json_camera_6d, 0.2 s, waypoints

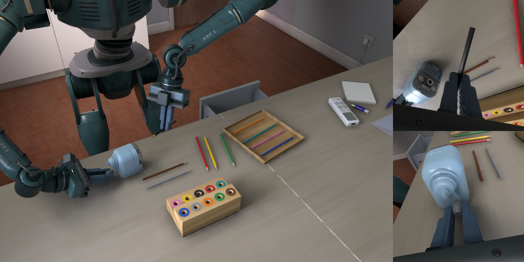R -257 127 981, 76 0 65, 54 56 -63, 13. L -92 -16 1018, -15 91 39, 92 27 -29, 5. Base. Camera 762, 0 -76 -65
{"right": {"position": [-0.257, 0.127, 0.981], "rotation": [0.361, -0.830, -0.426, 0.542, 0.558, -0.628], "gripper": 0.013}, "left": {"position": [-0.092, -0.016, 1.018], "rotation": [0.372, -0.311, 0.875, 0.917, 0.272, -0.293], "gripper": 0.005}, "base": [0.000, 0.000, 0.000]}

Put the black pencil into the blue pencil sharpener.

{"right": {"position": [-0.257, 0.126, 0.981], "rotation": [0.360, -0.830, -0.426, 0.543, 0.558, -0.628], "gripper": 0.012}, "left": {"position": [-0.093, -0.012, 1.020], "rotation": [0.421, -0.291, 0.859, 0.894, 0.290, -0.340], "gripper": 0.000}, "base": [0.000, 0.000, 0.000]}
